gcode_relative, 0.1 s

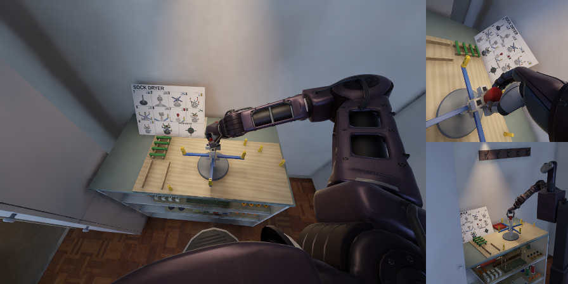R 472 -87 235, -1 0 -100, 92 38 0, 26, tips 13 21 104, 20 59 105, 5 59 105, -8 33 49, -18 33 44. Base. Camera 123 -17 709, 59 -12 -80, -20 -98 0

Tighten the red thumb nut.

G91 G1 X-0.1 Y0.5 Z0.0 A0.1 B0.1 C-10.5 S10.6
M100 (thumb) -0.3 1.0 0.0
